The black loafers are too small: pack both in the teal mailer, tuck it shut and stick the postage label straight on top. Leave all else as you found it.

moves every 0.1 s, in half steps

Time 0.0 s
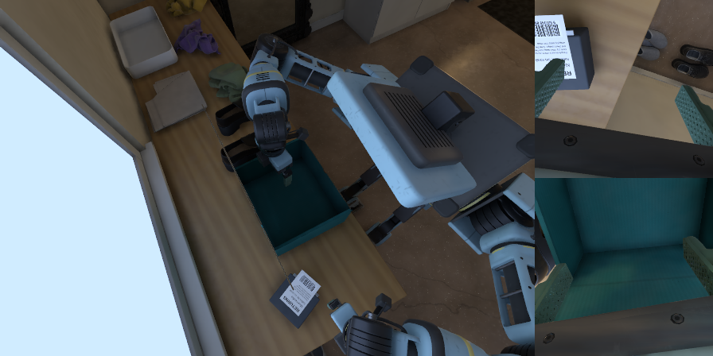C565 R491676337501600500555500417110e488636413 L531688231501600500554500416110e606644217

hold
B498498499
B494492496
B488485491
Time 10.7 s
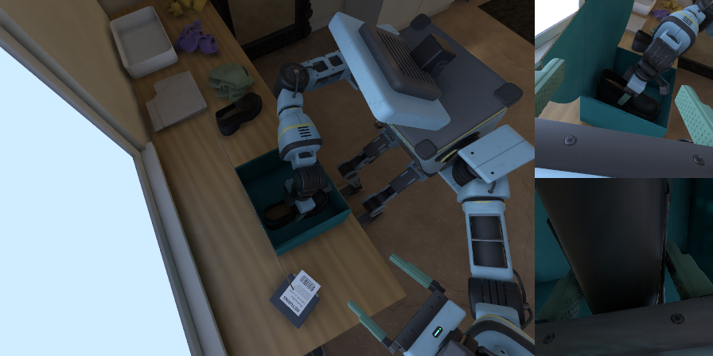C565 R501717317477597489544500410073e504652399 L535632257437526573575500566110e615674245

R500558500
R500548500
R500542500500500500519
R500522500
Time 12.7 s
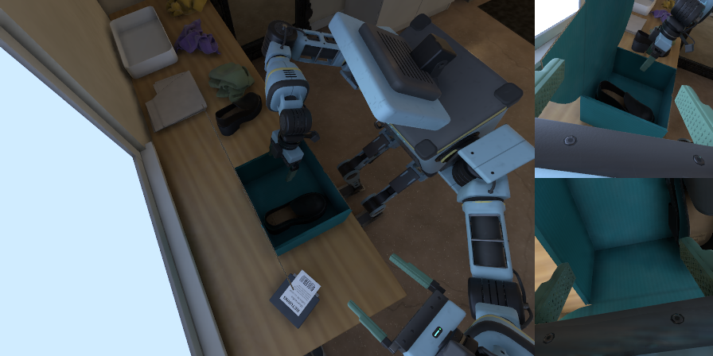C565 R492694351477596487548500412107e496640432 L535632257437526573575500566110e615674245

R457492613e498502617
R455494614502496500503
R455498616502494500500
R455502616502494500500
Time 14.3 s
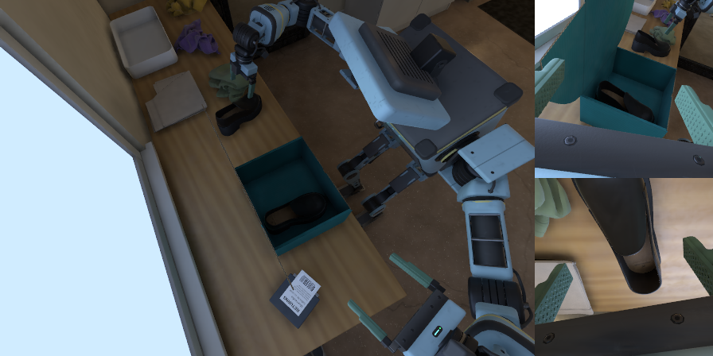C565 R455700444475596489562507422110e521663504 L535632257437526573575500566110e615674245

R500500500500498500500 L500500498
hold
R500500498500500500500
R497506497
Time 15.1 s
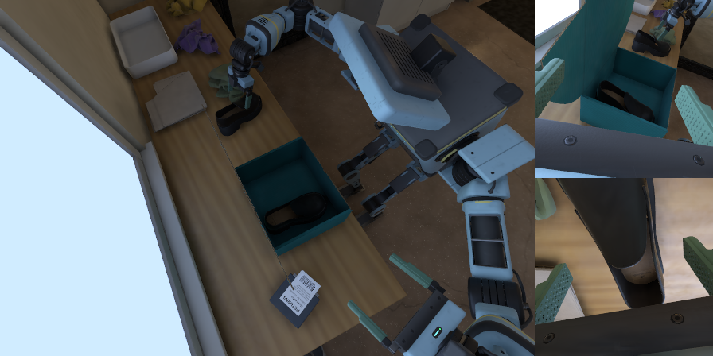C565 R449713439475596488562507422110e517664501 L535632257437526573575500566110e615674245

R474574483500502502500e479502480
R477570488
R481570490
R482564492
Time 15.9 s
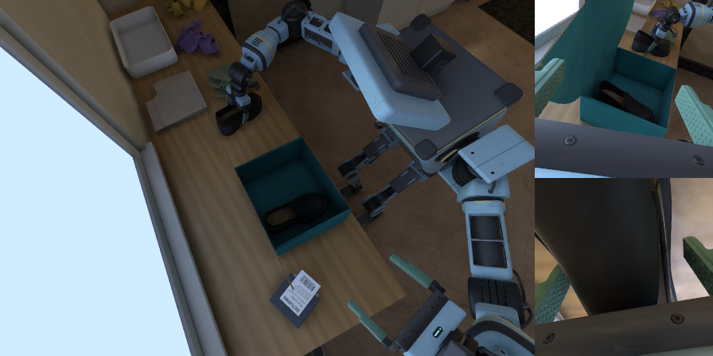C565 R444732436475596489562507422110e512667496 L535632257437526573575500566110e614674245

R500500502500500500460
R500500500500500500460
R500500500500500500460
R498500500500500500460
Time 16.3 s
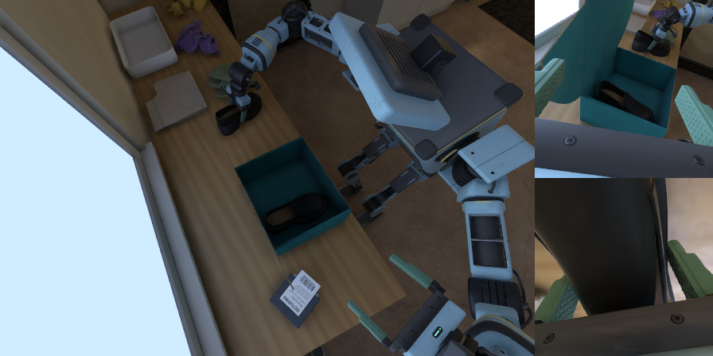C565 R444732436475596489562507422079e512667496 L535632257437526573575500566110e614674245

R498500500500500500490
R500500500500500500490
R500500500500500500490
R500500500500500500490
R500500500500500500490
hold
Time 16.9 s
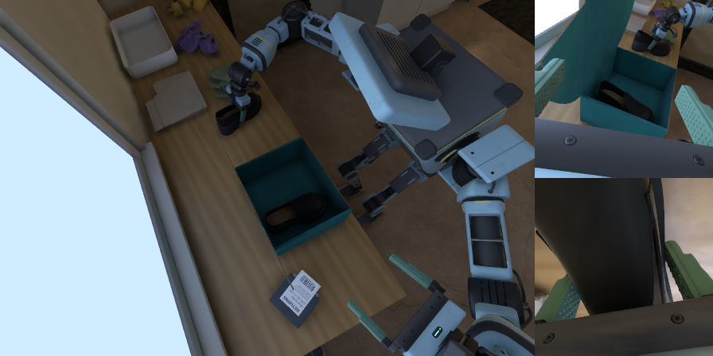C565 R444732436475596488562507422076e512667496 L535632257437526573575500566110e614674245

hold
hold
hold
R502458500500502500500 L470492513502500502484
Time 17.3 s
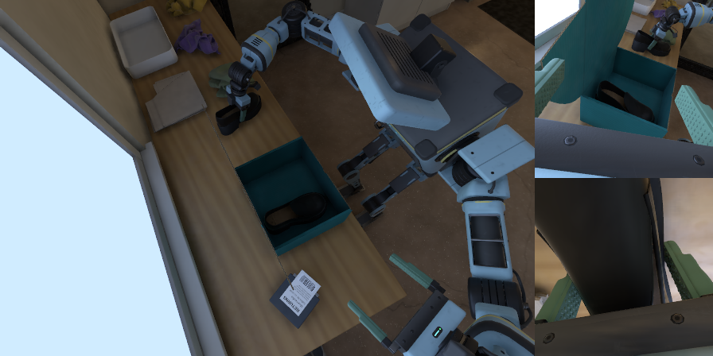C565 R444732436475596489562507422075e512667496 L534632257436526573575500566108e614674245

R503418497500504500500 L442486525503502503467
R506400489500508500500 L431484531503502503500
R512404479500512500500e496470491 L432482527505502503475
R519406463500516500500e490464484 L434482526
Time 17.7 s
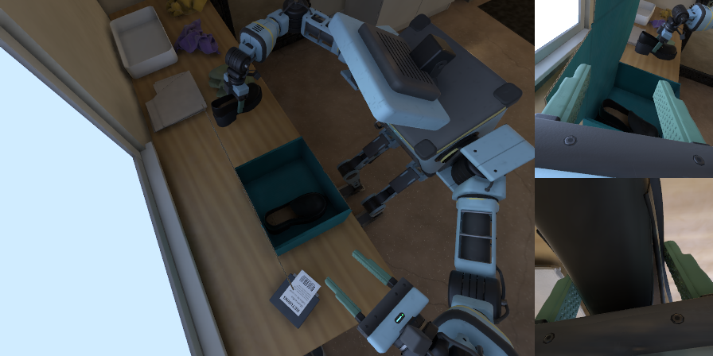C565 R446711433474596491556507417075e512662496 L519628263437522575577500564061e603671248

R526412451500520500500e484462475 L432484529503502503481
R531422442500524500500 L432484529503502503500
R531424436498526502500 L432484527505502503493
R535432431498524502500 L434482526505502503500
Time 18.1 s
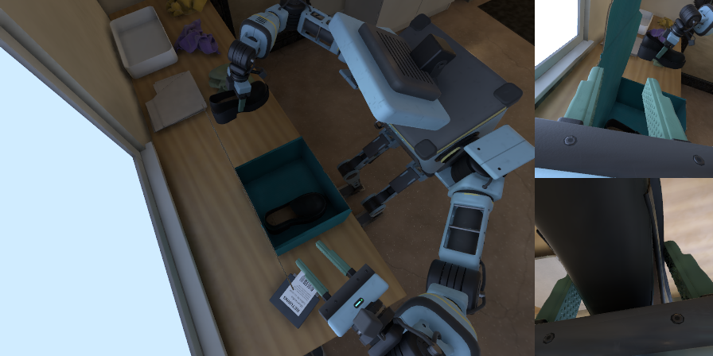C565 R452695420472596495539507408075e508654489 L504625269439519577578500563040e590666254

R537442425500520500500 L434484526503500503500
R543462413500512500500 L434482528503500503500
R547478402500506500500e473464432 L438484525505502503500
R548492398e474468428 L463490516
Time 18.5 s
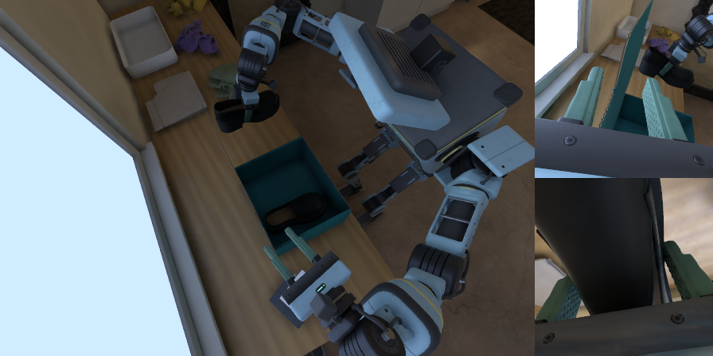C565 R462688401472596498531507405075e502647476 L491622275440516578579500561040e579659261

R549494394e477468421 L487496505
R551496393e478476417
R551498393e483476412
R549500394e489476408
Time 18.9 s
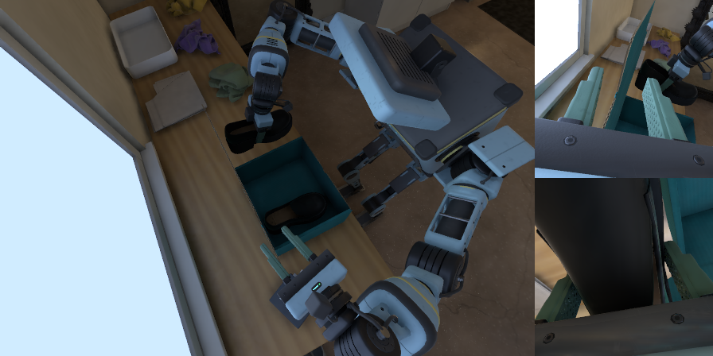C565 R472688380473596498531507405075e498641457 L490621275439515578579500562040e578658263

R549498394
R551498393498500500500 L502500500
R547502396
R544510399
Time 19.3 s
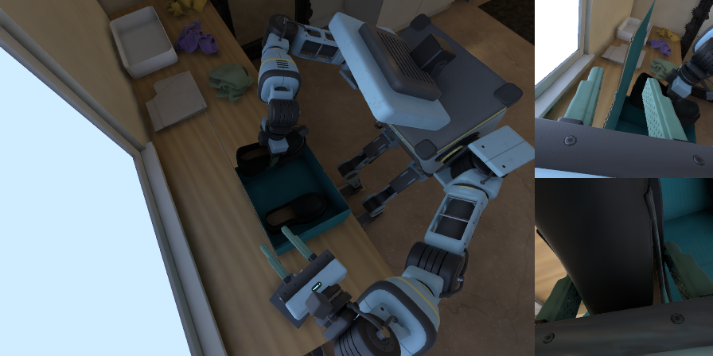C565 R483689357473596498531507405075e497638435 L490621275439516578579500562040e578658263

R536514409e513498407
R521510442e512496440
R506502482
hold
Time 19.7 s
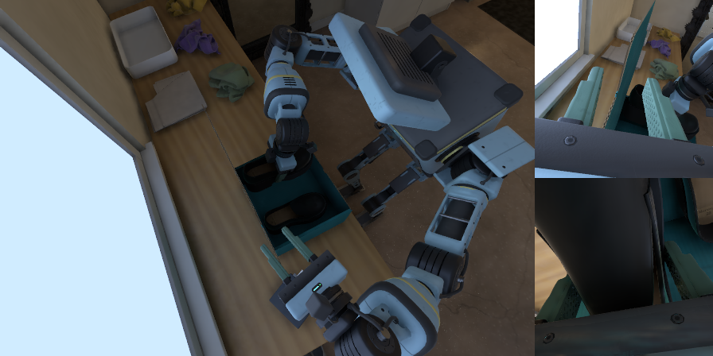C565 R488691344472596498531507405075e499638422 L490621275439515578579500562040e578658262

hold
hold
hold
L502500498
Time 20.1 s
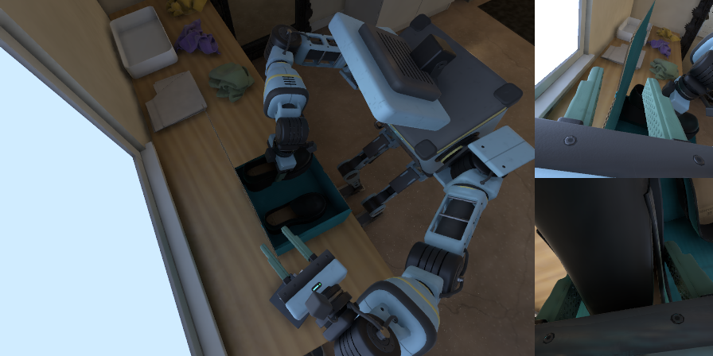C565 R488691344473596498531507405075e499638423 L490621275439515578579500562040e578659262

R500496502
hold
hold
hold
R500530500
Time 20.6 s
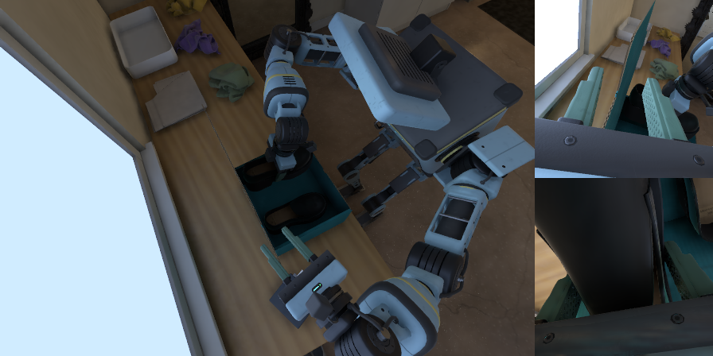C565 R488691344472596498531506405075e499638423 L490621275439515578579500562040e578658262

R500562500500498500500
R500578500502496500500
R500574500
R502574500500496500500
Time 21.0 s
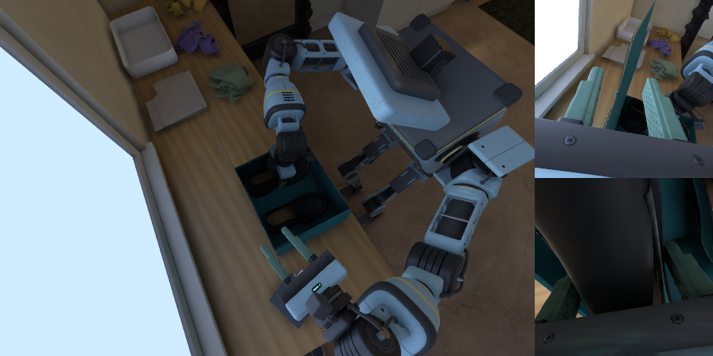C565 R488709344473596498533507406075e496645422 L490621275439516578579500562040e578658262

R502570500
R500568500500498500500
R500562500500498500500e495526495
R500552500e497520495
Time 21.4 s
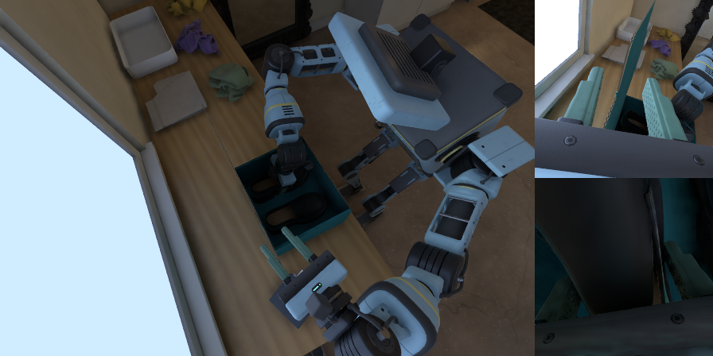C565 R488724344472596497535507406075e494653421 L490621275439516578579500562040e578658262

R500542500500498500500
R502536500
R500532500500500500522
R500520500
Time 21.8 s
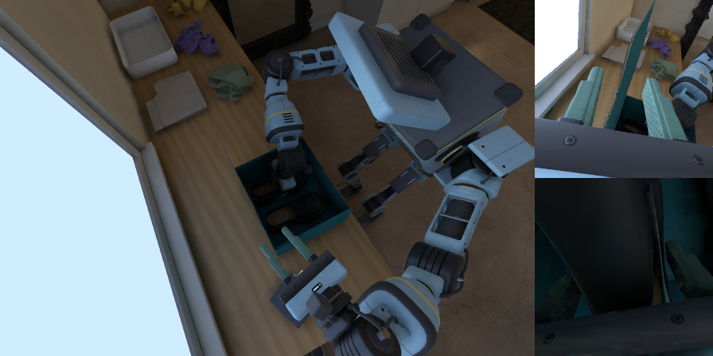C565 R488731344472596497535507407086e494657420 L490621275439515578579500562040e578658262

hold
hold
hold
hold
R505454503 L488500519500500500496
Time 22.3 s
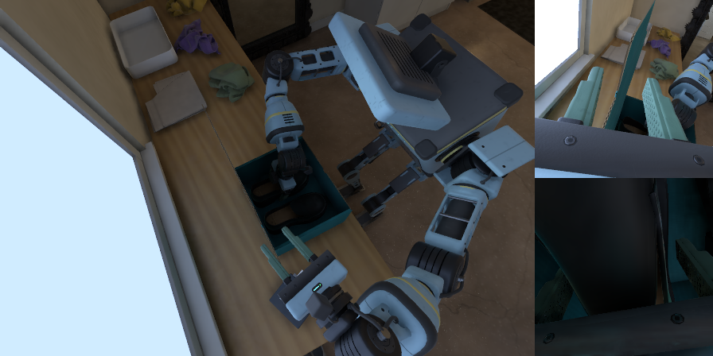C565 R488732344472596497535507407097e494658420 L490621275439515578579500562040e578658262

R509408506 L477500538500502500493
R511390506 L473498547500504500500
R511396506e513442514 L473498545500504500493
R506404507496500501500 L475500538
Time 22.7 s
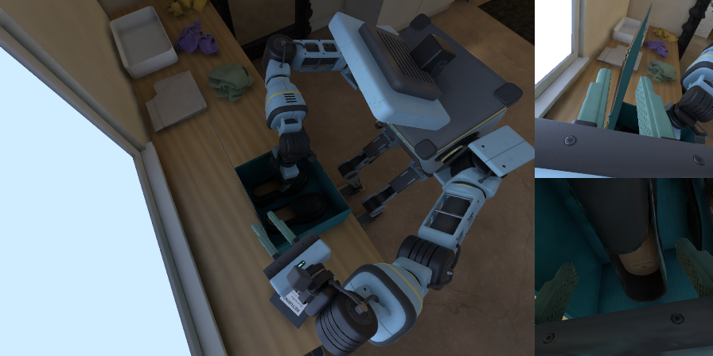C565 R490708346472596496535506407097e496646423 L484621285441516579580500560026e574658266

R496414511488500502500 L480500531500502500483
R481438516475502507500 L488500521
R466462524463502510500 L494500511497502505500
R455480528455502512500 L497500505483506524500
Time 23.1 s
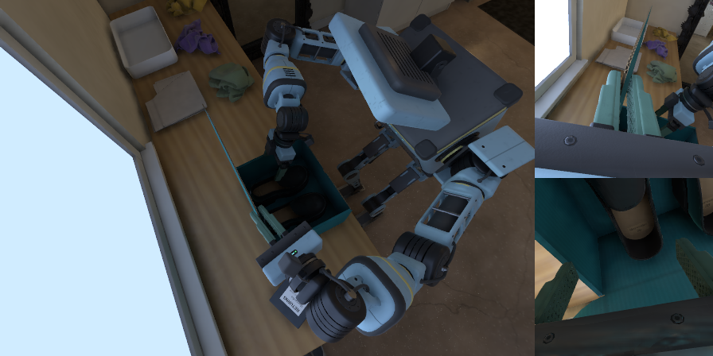C565 R486696349468592480534492406097e495642437 L482621289442516580581501559009e572658268

R449486529450502513503 L501500504467512546500
R449488531447502511500 L507502505461516557500
R450488535447502509500 L513504505461518559500
R453488537446502507500 L518506508461518559500
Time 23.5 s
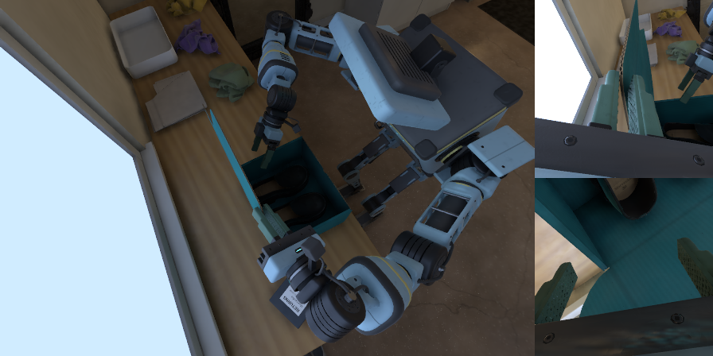C565 R475693356460575447534459416100e495652462 L483621290445514582577547544011e571659269

R453488539446500503500e528556604 L523510512462516561500
R456488544447502499500e535552597 L525516513462514563500
R459488548446502495503 L523520513462510563500
R461486549447502493500 L521526512464504563500
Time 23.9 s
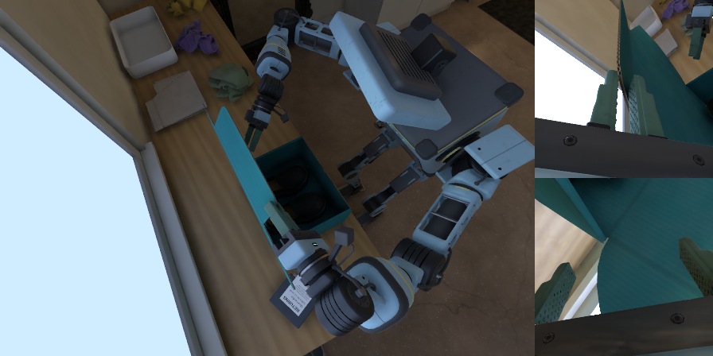C565 R465690366459545420532425442103e503664483 L490624293447511584544588516013e573667266

R462486553448504488500 L519530510465502565500
R469486556449508482500 L516534509466500562500
R473486557453508479500 L512538508471496555507
R478488552459508478500 L508540507480490539500
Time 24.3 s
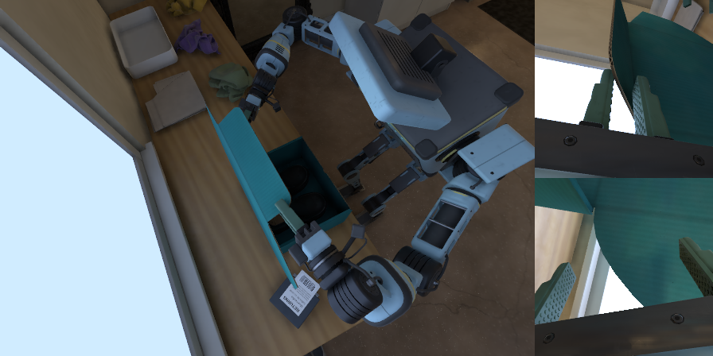C565 R458686379459519411517406471103e512672496 L493631294441505581502600495020e577681263

R481488545464510477503 L503538503489486525500
R484490538469510478500 L500538502493486516512
R487492533473510479500 L498540500497488507500
R488492529477510480500 L498536500500490502500
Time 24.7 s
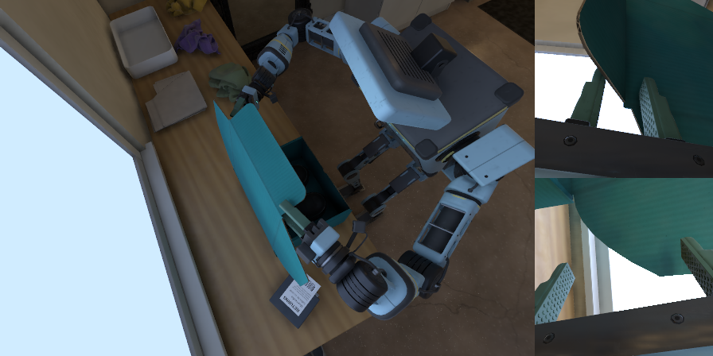C565 R455684387454507411500400492106e518678502 L495637295433501574491599491034e583691261

R488494529479510480500 L496538501502490500506
R486492530477510478500 L494540501503492495500
R484490530474512475500 L494542501507494492500
R482490530474514473500e518532508 L492546500506496491500
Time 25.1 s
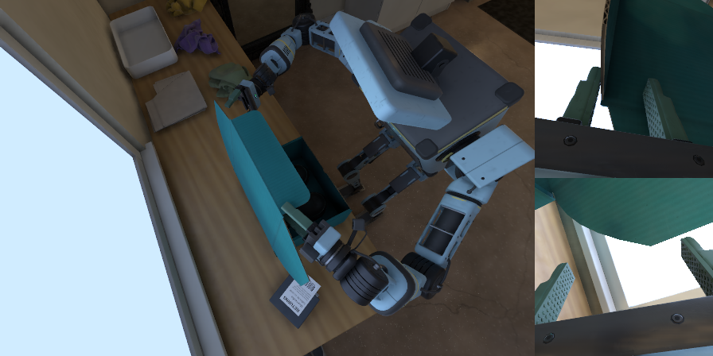C565 R452682393448501415482402511106e522684504 L495642295429498571493600495042e587697261

R478488531473516467500e518534506 L492546500506498489500
R474484530469518462503e514544499 L489550498507500486500
R469482527467520460500 L485554497507500484500
R464480522467520458500 L480558494505500483500
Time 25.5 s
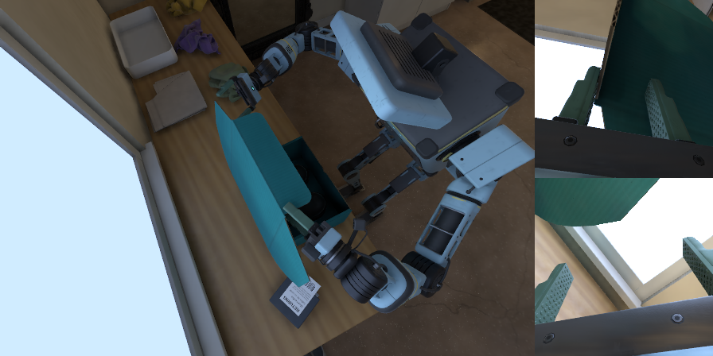C565 R448678401436498423459416536109e525693504 L496644296430495571494600501046e588701262

R456480513469516458500 L478560492502500481500
R448476507470516457500 L478554492502498481500
R441472500470516457500 L487520499508498478500
R440466496470514457500 L501476506512500479500
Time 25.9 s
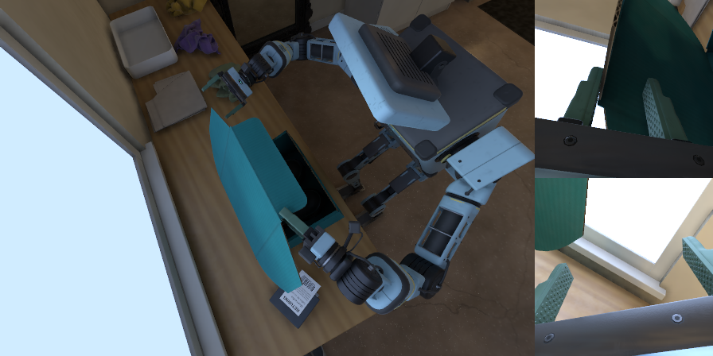C565 R436672402428505431441444558109e520700497 L495647295429498570503600506041e589702261

R437464491471512459500 L504456507516500478500
R430464486471510459500e442498430 L497460503517500476500
R424466479473508459500e440484427 L489468496517500476500
R423462475475506460500 L494460491518500480500
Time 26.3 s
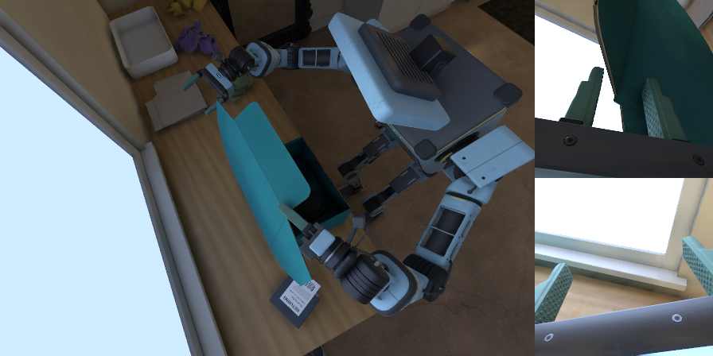C565 R423665399426513434433474570109e508700482 L495639296429500571517597517040e587694260

R427460475478506462500 L507464476519498482500
R434462477481506467500 L515472456517496484506
R460478484488504480500 L523484434518492480500
R485494495 L528492418523488475519
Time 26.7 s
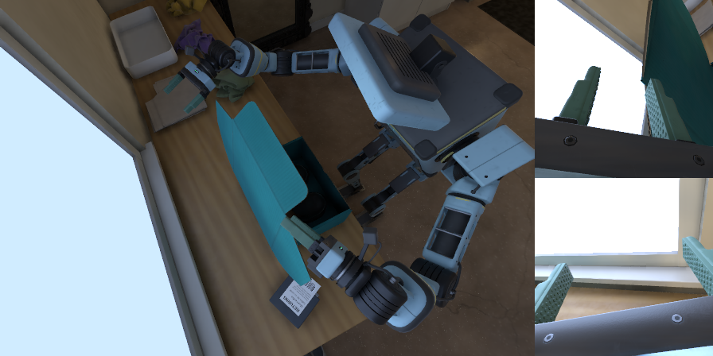C565 R409658394428521434432501574109e498693467 L498632284426501568531589533052e589689257

L530496412530480469500
R500500502 L527498406535470464514
L524504399540466465500
L524510393541462471515
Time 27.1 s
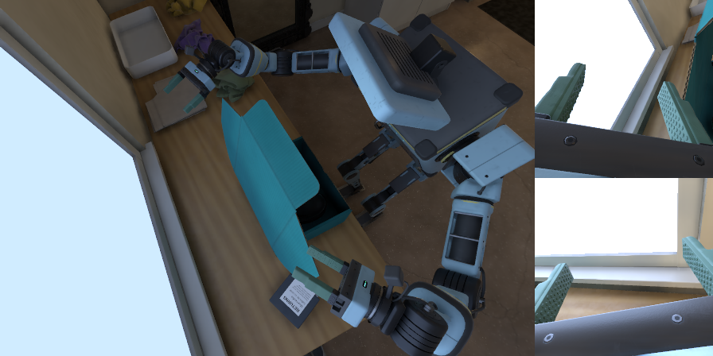C565 R409658394428521434433500574109e498693466 L503632266416504554541570558073e601685250

L521518389542460477500
L518524390543458483517
L506536394542456487500
L493548401543454489509
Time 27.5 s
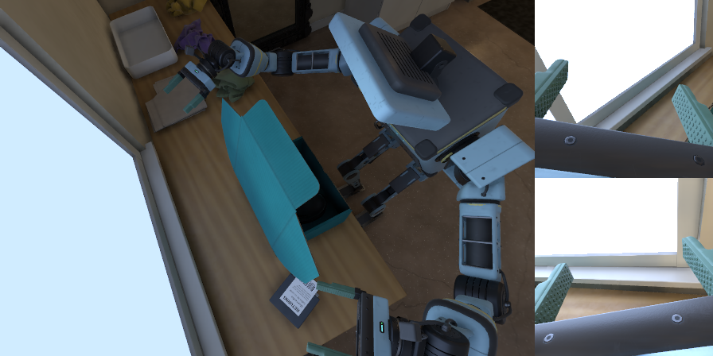C565 R409658394428521434433500574109e498693467 L507639239403505522522537590110e615686247

L475558413544452487500e520508498
L458566427543452483500e497506503
L439574445541452481500
L433570463537456482500
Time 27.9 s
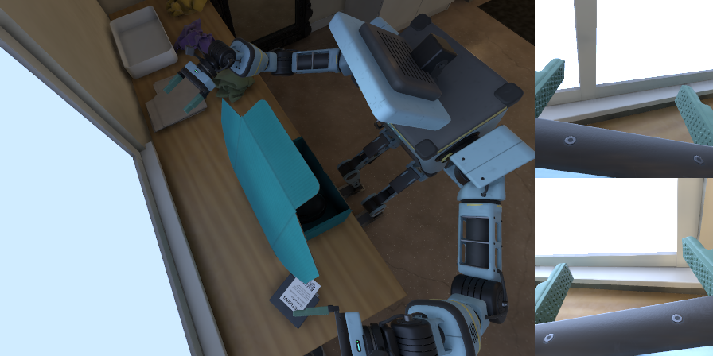C565 R409658394428521434433500574109e498693467 L497654225402516490491506599110e615687247

L455542481522470487500
L484514493507488494500
hold
hold
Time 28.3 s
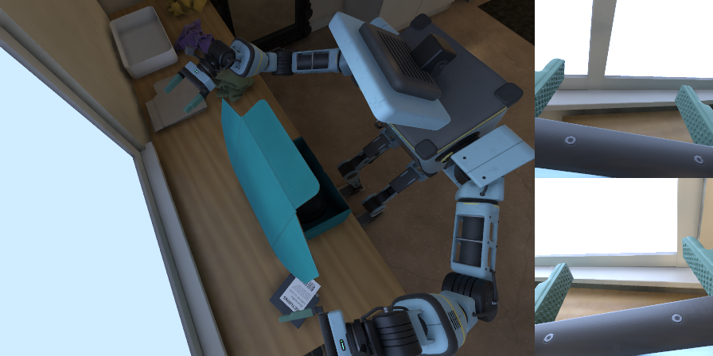C565 R409658394428521434433500574109e498693467 L493658223404521482482500598110e610688248

hold
L497500503
L516494519515504501495
L550484545541512500500
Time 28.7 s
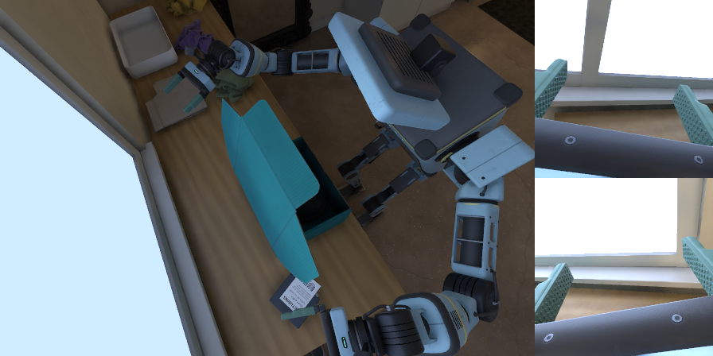C565 R409658394428521434433500574109e498693467 L496657226403522487484491598105e610688248

L577474563559518500494
L583470572566518500500
L581470575565518498494
L579470573565520498500
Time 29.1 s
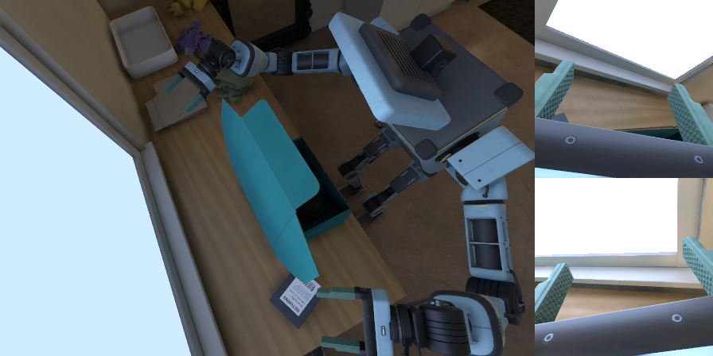C565 R409658394428521434433500574109e498693467 L513650241403522510496447585093e623688246

L571470575566520500495
L560472579566520500500
L537476586567520500493
L510480594566520500500
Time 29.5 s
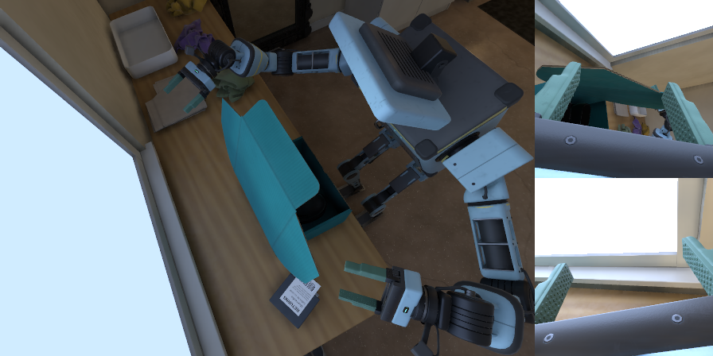C565 R409658394428521434433500574109e498693467 L524644259406511532506413548081e632689246

L487484603566520500493
L475484605566520500500
L471484602566520500493
L469484603566520500500
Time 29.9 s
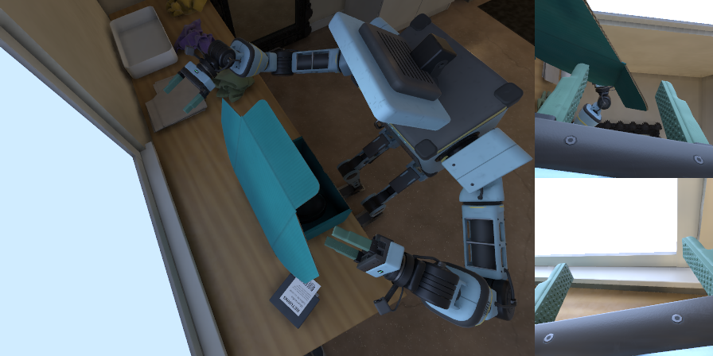C565 R409658394428521434433500574109e498693467 L519640281412491546510401500067e626696248

L476488581551514499500
L492494539522506499500
L500498508504502501500
L502500498
